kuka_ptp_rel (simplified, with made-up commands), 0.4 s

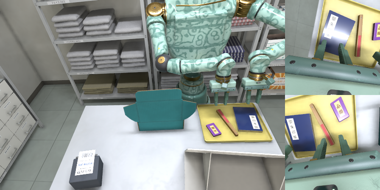R joints 63 0 -73 83 82 -119 112, 467 59 116, 24 1 -97, 2 -100 0, 34. L joints 73 50 -88 114 81 -90 96, 467 214 115, 31 0 -95, 1 -100 0, 34. Torso joints 381. Base. Camera 1165 -232 827, -74 -10 -66, -4 99 -11

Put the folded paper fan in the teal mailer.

R: PTP_REL {A1 0.65, A2 0.33, A3 -0.59, A4 0.58, A5 0.49, A6 0.18, A7 0.55}
L: PTP_REL {A1 -1.52, A2 0.03, A3 2.18, A4 0.44, A5 -0.02, A6 -1.54, A7 0.18}
SET_torso({t1 -7.9})
SET_base({forward -0.1, left -0.3, turn_left -0.01})
